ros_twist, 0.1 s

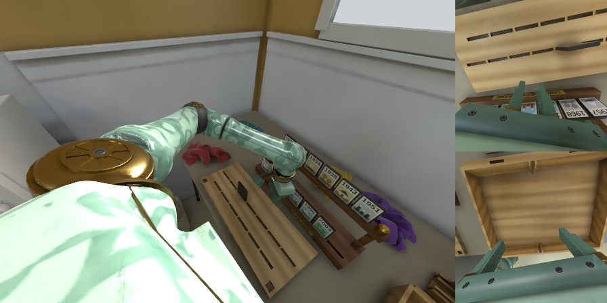R 352 -355 981, 1 0 -100, 1 -100 0, 110. L 433 212 889, 0 0 -100, 50 87 -1, 26. Base. Camera 108 66 1405, 45 58 -68, 79 -61 0

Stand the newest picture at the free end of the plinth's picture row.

right_twist: {linear: {x: 0.000, y: 0.000, z: 0.000}, angular: {x: 0.00, y: 0.00, z: 0.00}}
right_gripper: {position: 0.110}
left_twist: {linear: {x: -0.073, y: 0.165, z: -0.018}, angular: {x: -0.02, y: -0.01, z: -1.82}}
left_gripper: {position: 0.026}
cmd_vel: {linear: {x: 0.000, y: 0.000}, angular: {z: 0.00}}
